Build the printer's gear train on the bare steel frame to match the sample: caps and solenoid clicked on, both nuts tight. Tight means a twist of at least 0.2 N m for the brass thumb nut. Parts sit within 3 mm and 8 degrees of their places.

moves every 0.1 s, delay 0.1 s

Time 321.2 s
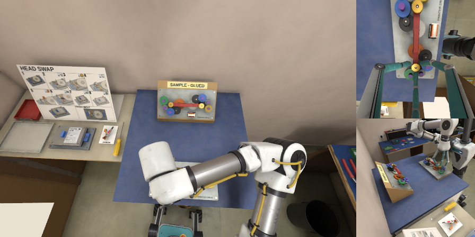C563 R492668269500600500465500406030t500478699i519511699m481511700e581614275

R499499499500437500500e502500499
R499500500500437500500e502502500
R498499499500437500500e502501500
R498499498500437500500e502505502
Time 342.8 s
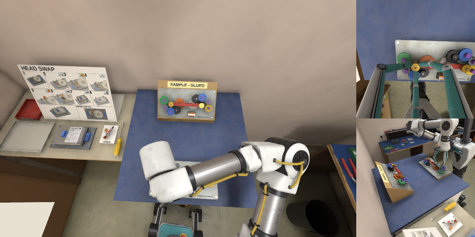C563 R492670270500600500573500432020t500483699i515508699m487509699e582610273

R499499499500568500500
R499499499501568500500e504469477
R499499499500568500500i485493495m513489495e501470477
R499498499500568499500
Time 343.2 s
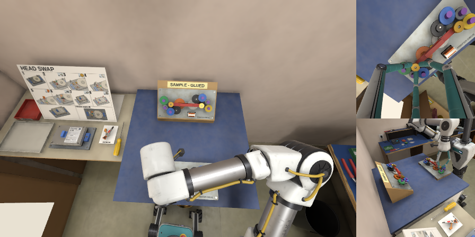C563 R492669269500600500500500400020t500483698i515508699m487509699e583597264

R499498499500568500500t500511497i485494495e499470474
R499499499500568500500m514490494e500478480
R499498499500568500500e500486487
R499499499500567500500e501495495
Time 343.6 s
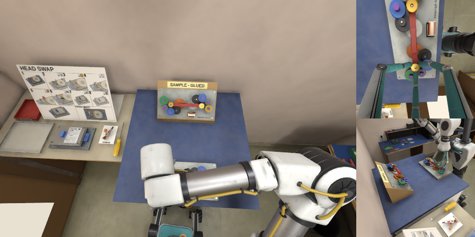C563 R492669269500600500426500433019t500483699i514508699m486508699e582588257

R499499499500567500500i485492494m516489493e502500499
R499499499500568500500t500512496i484491494m517489493e502502501
R499498499500568500500t500514495i482490493m519488492e501505504
R499498499500568500500t500515495i481490492m520487491e502504503
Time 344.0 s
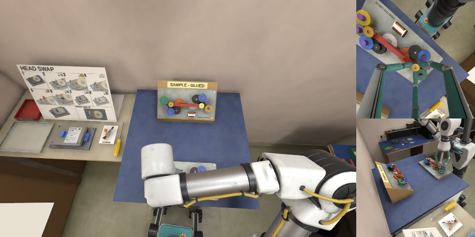C563 R492669269500600500400500509019t500483699i514508699m486508699e582588257

R499499499500568500500t500514495e502503502
R499498499500568500500e502503502
R499498499499568500500e502503502
R499498499499568500500e502502501
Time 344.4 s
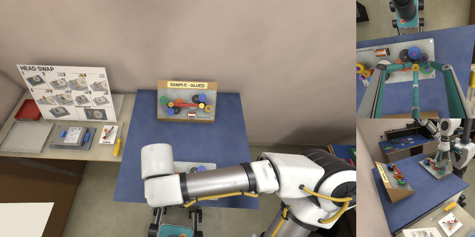C563 R492669269500600500439500579019t500484698i514508699m486508699e582589257

R499498499500568500500e502500499
R499498498500568500500e501501500
R499498498500568500500e502502501
R499498499500568500500e501498497
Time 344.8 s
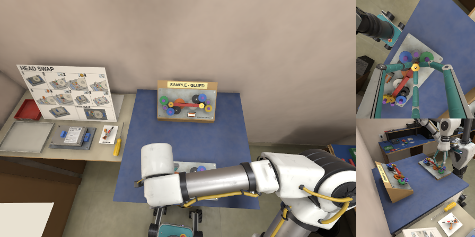C563 R492669269500600500518500598019t500484698i514508699m487508699e582588257

R499498499500564500500
R498498499500545500500
R499498499500523500500t500511497i483492494m516488493
Rt500509498i486494495m513490495
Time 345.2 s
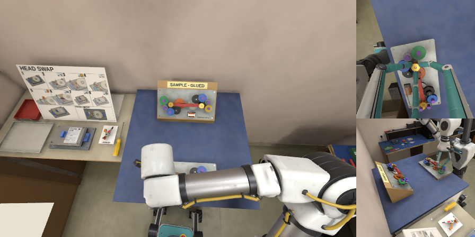C563 R492669269500600500576500565019t500484698i514508699m487508699e581585253

Ri485493495m514489494
Rt500510497
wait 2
Rt500505498i493496497m507495497
Rt500500501i500500501m500500501
Rt500499500i501501500m499500500
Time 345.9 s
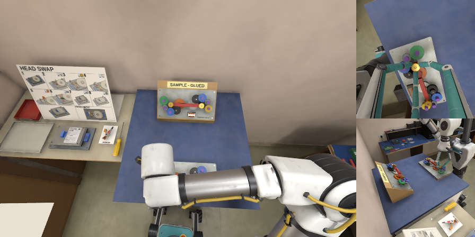C563 R492669269500600500577500563023t500482699i516509700m485509700e581585253

Rt500498500i501501500m499501500
Rt500498499i501501499m498501499
Rt500498500i502501500
Rt500499500
Rt500499500i502501500m498501500
Rt500499500
hold
R499500499500488500500
R499500499500466500500
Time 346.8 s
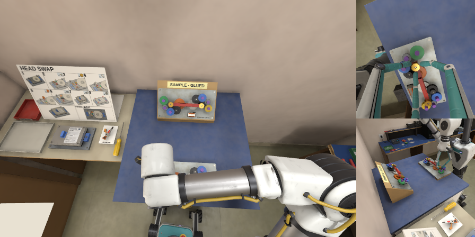C563 R492669269500600500577500564029t500479699i518511699m482511699e581585254

R499500499500447500500e506527524
R499499499500437500500
R498499499501434500500
R499499499501433500500e503533525
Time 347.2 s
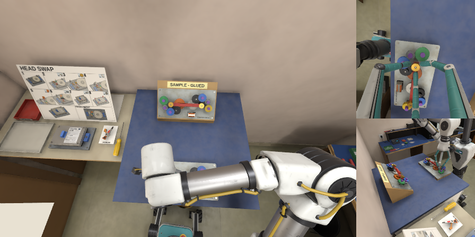C563 R492669269500600500526500597029t500479699i518511699m482511699e583595262

R499500499500433500500
R499499499500434499500
R499499499500434499500e497532522
R499499499500434500500
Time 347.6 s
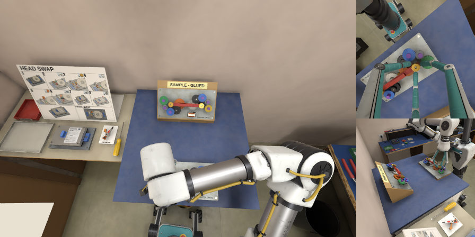C563 R492669269500600500447500585029t500479699i518511699m482511699e582606270

R499499498500433500500
R499500499500433500500e497526514
R499500500500433499500e497516509
R498499499500434499500e500505503
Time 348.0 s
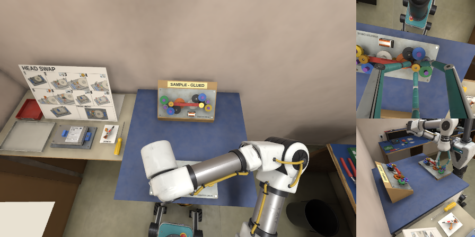C563 R492670270499600500402499519029t500479699i518511699m482511699e581615276

R498498498500434500500e499506503
R498499499500434500500e502503501
R499500500500445500500
R499499500501467500500e502504501
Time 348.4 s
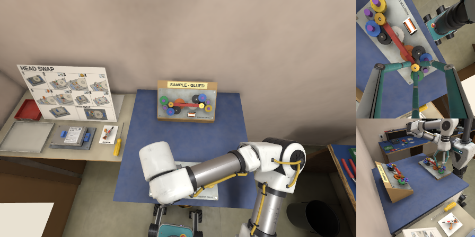C563 R492669269500600499418500443029t500479699i518511699m482511699e580616276

hold
R499499499500497500500
hold
R499499499
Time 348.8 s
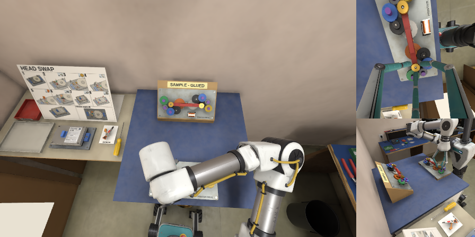C563 R492669269500600500431500428029t500479699i518511699m482511699e580617277

Rt500503500i497498500m504498500
hold
R499500499t500503500m504498500
Rt500503500i497498500m499500500
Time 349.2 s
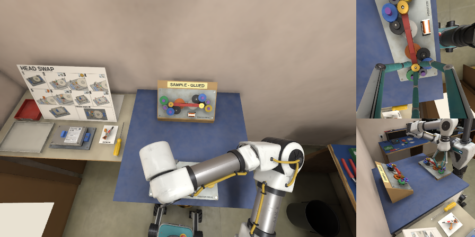C563 R492669269500600500431500428023t500482699i516509699m484509700e581617277

Rt500504501m499500500
Rt500501500m504497499
Rt500506498i492495497m511494497
Rt500506497
Rt500508497i490494496m511494496
Rt500509497i488492496m513493496
Ri487492495m514492495
Rt500509497
R499499499500510500500i488492495m514493495
R499499499500527500500
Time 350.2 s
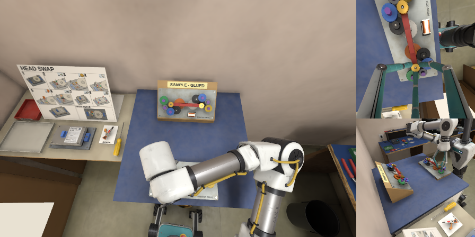C563 R492670269500600500430500428020t500484699i514508699m485508699e581616277

R499499499500543499500
R499499499500552499500e506475485
R499499499500554500500m512491495
R499498499501554500500t500510497i486493495m513490495
